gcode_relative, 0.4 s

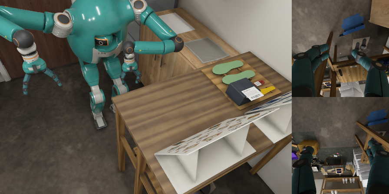R 401 -429 972, 16 0 -99, 2 100 0, 126, tips 0 -75 146, 12 74 147, -12 74 147. L 370 45 773, 17 0 -98, 27 96 5, 54, tips 0 36 146, 12 -35 147, -12 -35 147. Base. Camera 1222 -403 1716, -56 37 -74, 49 87 7

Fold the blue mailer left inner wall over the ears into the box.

T2 G91 G1 X-3.9 Y-16.2 Z-7.0 A-4.7 B1.6 C3.9 S54.2
